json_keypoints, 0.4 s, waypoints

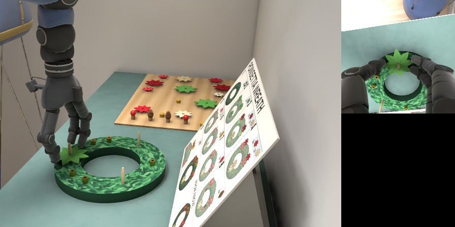R 492 -435 56, 0 0 -100, 23 97 0, 65, tips 0 -44 177, 15 43 178, -15 43 178. Base. Camera 798 -1171 476, -7 92 -40, 99 10 3
{"arm": {"points": [492.1, -434.8, 176.4, 482.2, -475.7, 56.2, 502.0, -393.3, 56.5], "thumb": [0.0, -44.4, 176.6], "index": [15.2, 43.0, 177.9], "middle": [-15.2, 42.8, 177.9]}, "base": [0.0, 0.0, 0.000]}

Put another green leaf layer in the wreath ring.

{"arm": {"points": [498.3, -418.1, 212.2, 488.8, -459.9, 92.4, 507.5, -376.9, 92.1], "thumb": [0.0, -45.0, 176.6], "index": [15.2, 43.2, 177.7], "middle": [-15.2, 43.0, 177.8]}, "base": [0.0, 0.0, 0.001]}
